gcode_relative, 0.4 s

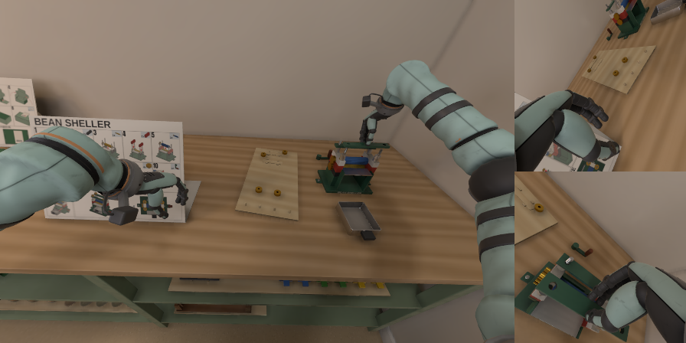R 582 -511 201, -26 6 -96, 86 -44 -26, 10, tips 10 24 104, 20 45 105, 6 48 103. L 459 85 162, 0 0 -100, -76 65 0, 30, tips 12 -18 105, 20 -61 105, 5 -61 105. Base. Camera 175 -24 474, 75 -22 -63, -24 -97 4

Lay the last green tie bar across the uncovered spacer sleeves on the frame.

T1 G91 G1 X0.4 Y-0.6 Z-3.2 A0.0 B0.0 C0.0 S0.0
T2 G91 G1 X0.0 Y0.0 Z0.0 A0.0 B0.0 C0.0 S29.9
